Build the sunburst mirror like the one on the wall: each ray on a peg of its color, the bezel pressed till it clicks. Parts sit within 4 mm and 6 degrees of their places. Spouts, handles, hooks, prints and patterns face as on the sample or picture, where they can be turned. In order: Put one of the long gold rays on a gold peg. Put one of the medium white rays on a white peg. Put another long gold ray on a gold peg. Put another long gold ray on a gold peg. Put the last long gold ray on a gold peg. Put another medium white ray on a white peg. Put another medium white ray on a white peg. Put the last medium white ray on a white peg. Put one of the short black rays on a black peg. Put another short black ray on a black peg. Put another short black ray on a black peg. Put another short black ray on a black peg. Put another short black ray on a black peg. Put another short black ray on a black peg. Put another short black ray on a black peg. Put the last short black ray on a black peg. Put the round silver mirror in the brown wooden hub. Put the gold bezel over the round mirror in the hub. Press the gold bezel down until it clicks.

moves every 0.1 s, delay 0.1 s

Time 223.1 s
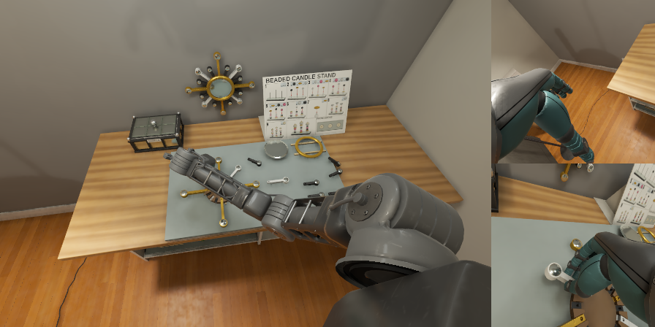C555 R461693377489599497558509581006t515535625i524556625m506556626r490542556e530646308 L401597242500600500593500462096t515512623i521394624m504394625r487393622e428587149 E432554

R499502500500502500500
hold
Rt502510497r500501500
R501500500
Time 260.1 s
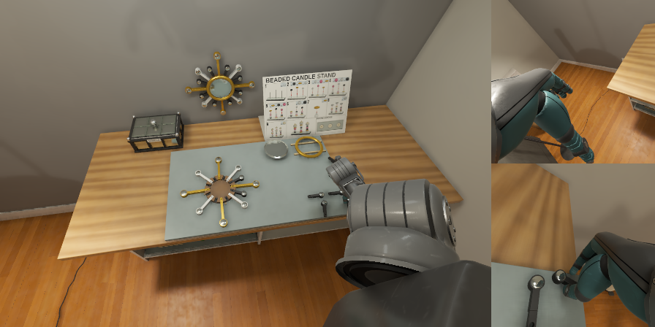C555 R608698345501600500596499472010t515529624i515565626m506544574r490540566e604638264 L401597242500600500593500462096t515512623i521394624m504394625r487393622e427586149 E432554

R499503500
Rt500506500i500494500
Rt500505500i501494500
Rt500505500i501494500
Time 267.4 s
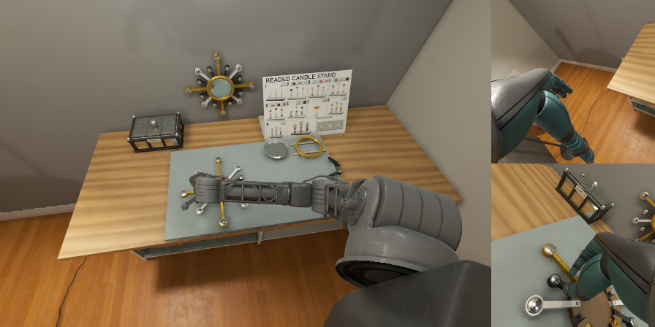C555 R461693354500600503453497588008t515530624i516563625m506543574r490540566e563643322 L401597242500600501593500462096t515512623i521394624m504394625r487393622e427586149 E432554

R532497507500501499500
R545497510
R557498512499501500500
R563499513e558469506
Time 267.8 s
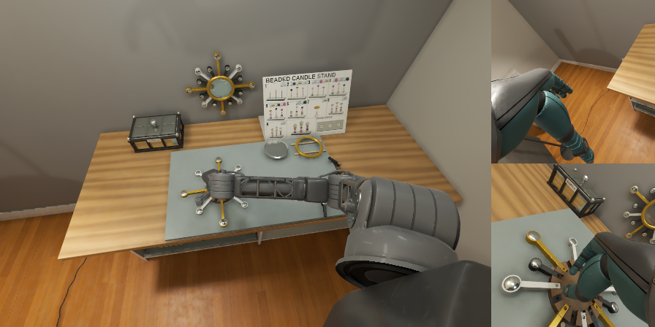C555 R475691356501600504453497588010t515528624i516564625m506544574r490540566e574639324 L401597242500600501593500462096t515512623i521394624m504394625r487393622e428586149 E432554

R565499514
R564498515500501500500
R564499514
R565500513
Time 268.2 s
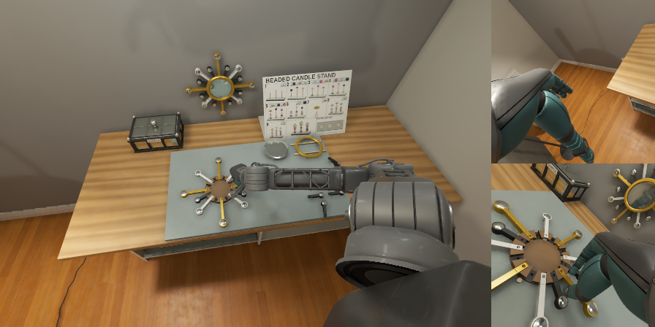C555 R500690362500600503454497589010t515528624i516564625m506544574r490540566e598626324 L401597242500600501593500462096t515512623i521394624m504394625r487393622e427586149 E432554

R566501513499501499500
R565501514e540480461
R564500514e533495446
R564501513500501500500e525503438
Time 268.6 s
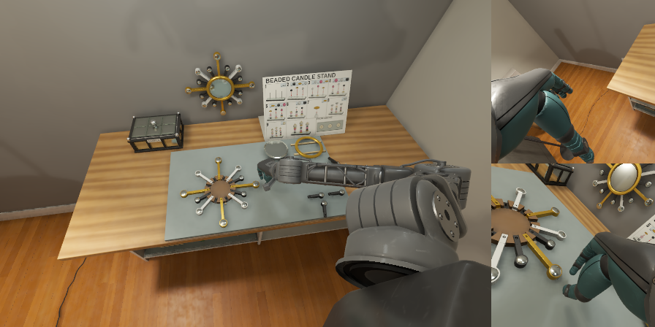C554 R522686366500600502454499589010t515528624i516564625m506544574r490540566e612610313 L398594240500600501593500463096t515512623i521394624m504394625r487393622e424583147 E432554

R564502513e518503442
R564502514500501500500e512502449
R564503514e507503456
R565503513500501499500e503502463
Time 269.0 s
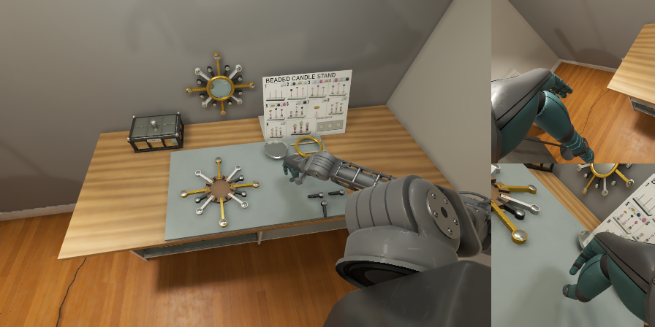C554 R548686371500600501455499589010t515528624i516564625m506544574r490540566e621611290 L398594240500600501593500463096t515512623i521394624m504394625r487393622e424583147 E432554

R564503513e500504469
R564503513500501500500e497507474
R563504514500501500500e493513479
R562505513e493511487
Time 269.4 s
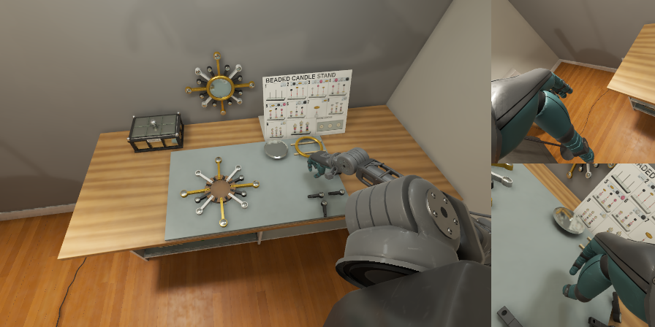C555 R578691377500600501457499590010t515528624i516564625m506544574r490540566e625616278 L401597242500600501593500462096t515512623i521394624m504394625r487393622e427586149 E432554

R556505511e496506495
R548504510e495507499
R534504507e495507501
R520504504500501500500
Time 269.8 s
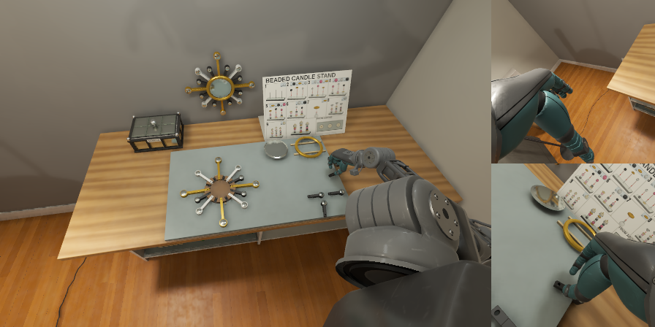C555 R600693382500600501457499590010t515528624i516564625m506544574r490540566e623619275 L401597242500600501593500462096t515512623i521394624m504394625r487393622e427586149 E432554

R510502502
hold
hold
hold
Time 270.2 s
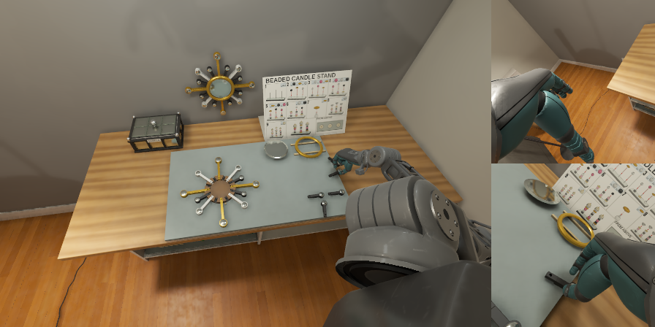C554 R600690381500600501457499590010t515528624i516564625m506544574r490540566e618616274 L398594240500600500593500463096t515512623i521394624m504394625r487393622e424583147 E432554

hold
R499505499
R498509499
R498512499
R499511500
